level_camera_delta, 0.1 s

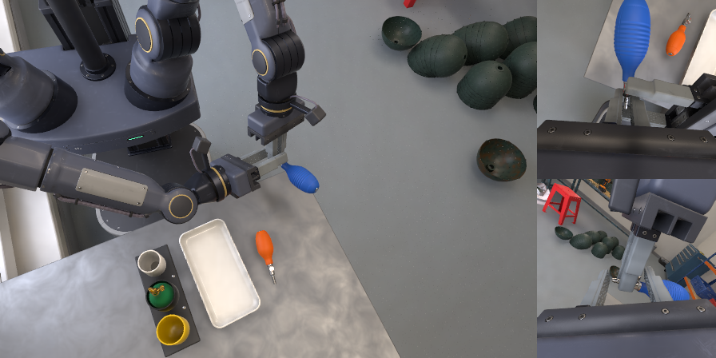R 44 663 351, 82 16 55, 51 -64 -58, 50. L 50 667 352, 5 94 -34, -73 -20 -66, 10. Camera 780, 5 91 41, 100 -5 0

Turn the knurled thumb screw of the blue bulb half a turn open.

R500500500500500500495 L500500500500500500490
